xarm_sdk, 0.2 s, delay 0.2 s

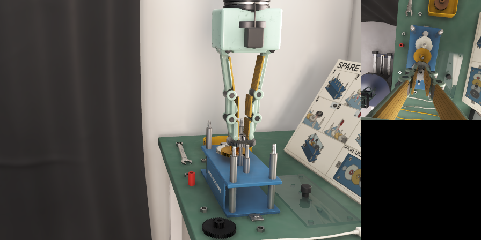R 588 -609 154, 0 0 -100, -2 -100 0, 18. Base. Camera -143 -348 370, 95 -17 -25, -18 -98 0
arm.set_servo_cartesian([587.6, -609.5, 154.2, -179.9, 0.1, -1.0])
arm.set_gripper_position(88)
base.move(0.0, 0.0, 0.0)

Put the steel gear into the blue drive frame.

arm.set_servo_cartesian([587.7, -609.5, 144.7, -179.9, 0.1, -1.0])
arm.set_gripper_position(2)
base.move(0.1, 0.0, 0.0)
